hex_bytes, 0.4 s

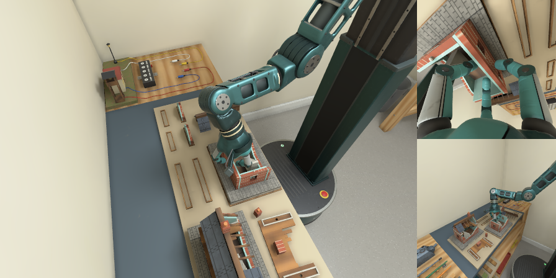R 50 610 387, -2 99 17, -74 -13 67, 38, tips 0 -27 152, 23 13 152, -24 14 152. Base. Camera 705, -3 80 60, 100 4 0

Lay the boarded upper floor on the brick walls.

7EA811756800800800B3D8007BF7FF8398257FF7C481F7FF800800800
